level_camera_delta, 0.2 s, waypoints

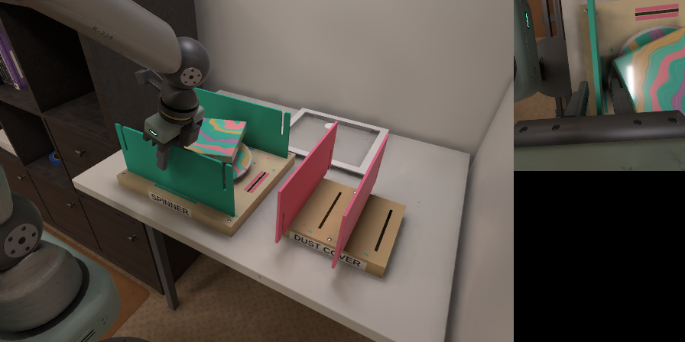R -178 391 556, -30 94 17, 51 0 86, 31. Base. Camera 507, 0 61 80, 100 0 0

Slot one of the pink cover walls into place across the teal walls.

R500491500500500500500 B500500500
